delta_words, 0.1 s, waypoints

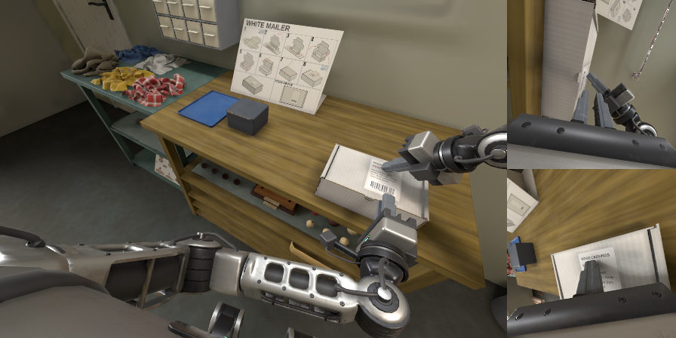R 343 363 334, -24 81 53, 75 50 -43, 0. L 275 349 218, 50 10 86, 5 -99 9, 12. Base. Head 17 48. Camera 454, 0 74 67, 100 0 0

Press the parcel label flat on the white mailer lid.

R left 10 up 13 near 18 tipaway 0 open 1 L left 49 up 18 away 17 tipaway 0 B501500500 E497498
